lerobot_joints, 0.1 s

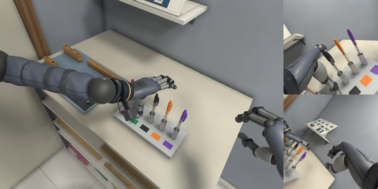R joints 27 78 -49 110 21 15 49, 532 -257 243, 55 49 -68, 50 46 73, 22, tips 15 28 125, 23 66 125, 7 66 126, -10 40 66, -21 39 60. L joints 42 26 -72 99 -7 -48 71, 577 -14 100, 40 -24 -88, -84 28 -46, 96, tips 15 36 106, 21 -130 107, 4 -131 108, -12 -131 104, -30 -123 86. Torso joints 817. Base. Camera 213 -183 553, 58 38 -72, 61 -79 8
{"right_j1.pos": 27.5, "right_j2.pos": 77.6, "right_j3.pos": -49.4, "right_j4.pos": 109.6, "right_j5.pos": 20.7, "right_j6.pos": 15.4, "right_j7.pos": 48.6, "right_grip.pos": 23, "right_thumb_x.pos": 14.9, "right_thumb_y.pos": 28.4, "right_thumb_z.pos": 124.6, "right_index_x.pos": 23.4, "right_index_y.pos": 65.5, "right_index_z.pos": 125.5, "right_middle_x.pos": 6.5, "right_middle_y.pos": 65.6, "right_middle_z.pos": 125.6, "right_ring_x.pos": -9.8, "right_ring_y.pos": 40.0, "right_ring_z.pos": 66.0, "right_little_x.pos": -21.3, "right_little_y.pos": 39.3, "right_little_z.pos": 59.5, "left_j1.pos": 42.3, "left_j2.pos": 26.0, "left_j3.pos": -72.2, "left_j4.pos": 98.5, "left_j5.pos": -6.7, "left_j6.pos": -48.0, "left_j7.pos": 70.6, "left_grip.pos": 100, "left_thumb_x.pos": 15.1, "left_thumb_y.pos": 36.2, "left_thumb_z.pos": 105.8, "left_index_x.pos": 20.9, "left_index_y.pos": -129.8, "left_index_z.pos": 107.3, "left_middle_x.pos": 3.8, "left_middle_y.pos": -130.5, "left_middle_z.pos": 108.1, "left_ring_x.pos": -12.3, "left_ring_y.pos": -130.7, "left_ring_z.pos": 104.3, "left_little_x.pos": -30.0, "left_little_y.pos": -122.9, "left_little_z.pos": 86.0, "t1.pos": 817.3, "forward.pos": 0.0, "left.pos": 0.0, "turn_left.pos": 0.0}

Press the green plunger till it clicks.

{"right_j1.pos": 29.4, "right_j2.pos": 77.2, "right_j3.pos": -51.0, "right_j4.pos": 108.7, "right_j5.pos": 19.2, "right_j6.pos": 15.6, "right_j7.pos": 50.5, "right_grip.pos": 23, "right_thumb_x.pos": 15.0, "right_thumb_y.pos": 28.3, "right_thumb_z.pos": 124.7, "right_index_x.pos": 23.4, "right_index_y.pos": 65.5, "right_index_z.pos": 125.5, "right_middle_x.pos": 6.5, "right_middle_y.pos": 65.6, "right_middle_z.pos": 125.6, "right_ring_x.pos": -10.0, "right_ring_y.pos": 40.0, "right_ring_z.pos": 65.8, "right_little_x.pos": -21.0, "right_little_y.pos": 39.3, "right_little_z.pos": 59.6, "left_j1.pos": 39.4, "left_j2.pos": 24.8, "left_j3.pos": -71.8, "left_j4.pos": 95.2, "left_j5.pos": -11.7, "left_j6.pos": -45.1, "left_j7.pos": 73.6, "left_grip.pos": 100, "left_thumb_x.pos": 14.6, "left_thumb_y.pos": 35.6, "left_thumb_z.pos": 106.4, "left_index_x.pos": 20.9, "left_index_y.pos": -129.9, "left_index_z.pos": 107.3, "left_middle_x.pos": 4.3, "left_middle_y.pos": -130.0, "left_middle_z.pos": 108.7, "left_ring_x.pos": -12.2, "left_ring_y.pos": -130.9, "left_ring_z.pos": 104.6, "left_little_x.pos": -30.5, "left_little_y.pos": -124.8, "left_little_z.pos": 82.9, "t1.pos": 815.3, "forward.pos": 0.0, "left.pos": 0.0, "turn_left.pos": 0.0}
